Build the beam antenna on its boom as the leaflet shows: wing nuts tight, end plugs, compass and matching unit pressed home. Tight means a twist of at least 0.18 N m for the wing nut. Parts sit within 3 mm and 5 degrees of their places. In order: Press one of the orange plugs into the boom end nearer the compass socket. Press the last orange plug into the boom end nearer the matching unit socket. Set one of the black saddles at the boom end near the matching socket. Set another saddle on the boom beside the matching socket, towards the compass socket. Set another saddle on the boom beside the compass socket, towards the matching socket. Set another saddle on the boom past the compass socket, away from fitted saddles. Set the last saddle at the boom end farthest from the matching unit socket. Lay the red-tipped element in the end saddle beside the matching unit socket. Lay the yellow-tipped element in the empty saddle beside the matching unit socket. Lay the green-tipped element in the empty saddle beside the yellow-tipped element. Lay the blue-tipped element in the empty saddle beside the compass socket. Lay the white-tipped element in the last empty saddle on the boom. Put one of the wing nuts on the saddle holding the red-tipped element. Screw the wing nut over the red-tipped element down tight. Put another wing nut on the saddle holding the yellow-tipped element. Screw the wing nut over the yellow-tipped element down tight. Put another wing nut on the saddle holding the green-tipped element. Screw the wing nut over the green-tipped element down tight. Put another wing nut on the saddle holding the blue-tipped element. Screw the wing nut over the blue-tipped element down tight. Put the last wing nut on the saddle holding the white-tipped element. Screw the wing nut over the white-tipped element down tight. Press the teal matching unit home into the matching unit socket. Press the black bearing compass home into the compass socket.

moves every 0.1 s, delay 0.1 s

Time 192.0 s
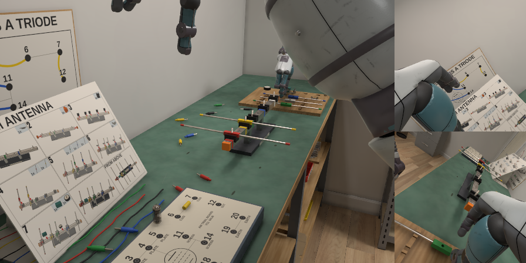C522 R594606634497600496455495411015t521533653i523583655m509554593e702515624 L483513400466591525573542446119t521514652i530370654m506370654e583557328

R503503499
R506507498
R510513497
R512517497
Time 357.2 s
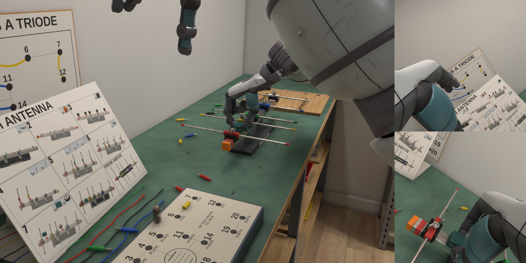C522 R533598507497600501410497543009t522538653i523578654m509556579e632562584 L483513400466591525573542446119t521514652i530370654m506370654e583557328

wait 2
R500501500t502519494i503482494
Rt501507498i501494498
Rt500499500i500501500
hold
Rt500499500
Rt500499500i500501500
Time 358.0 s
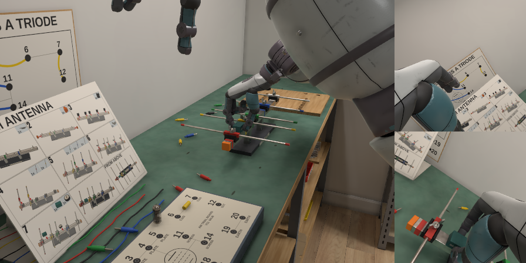C522 R533598507497600501410497543012t522535653i523580654m509556579e632562584 L483513400466591525573542446119t521514652i530370654m506370654e583557328

Rt500497500i499502500
Rt500492500i499507500m500499504
Rt500489500i499511500m500500507
Ri499509500m500500507
Rt499495500m500500507
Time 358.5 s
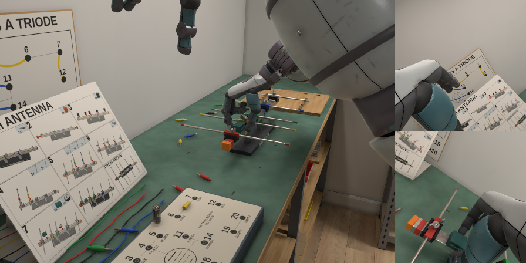C522 R533598507497600501410497543025t522527653i522589654m509555584e632562584 L484513400466591525573542446119t521514652i530370654m506370654e583557328

Rm500499506
R500499500m500499506
R500495500e497495502
R500490500
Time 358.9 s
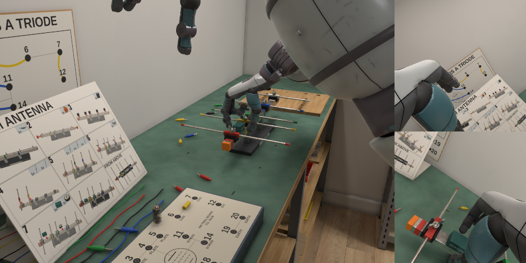C522 R533598507497600501410497543029t521524653i522592654m509554592e632562584 L483513400466591525573542446119t521514652i530370654m506370654e583557328

R501482503
R503477507501501500500
R506478520501504500500
R510484532500506500500e514489518
